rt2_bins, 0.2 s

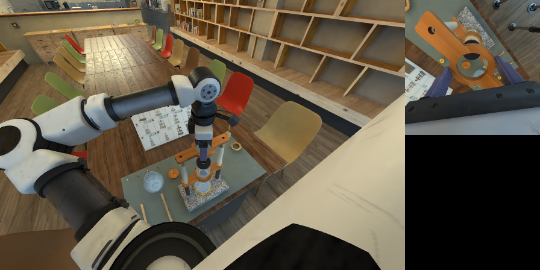R 499 -209 1085, 0 0 -100, -85 53 0, 83. Base. Head -32 46. Camera 238 -43 1464, 59 -37 -72, -53 -85 0

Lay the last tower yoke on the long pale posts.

0 129 128 125 128 128 128 85 128 128 128 128 128
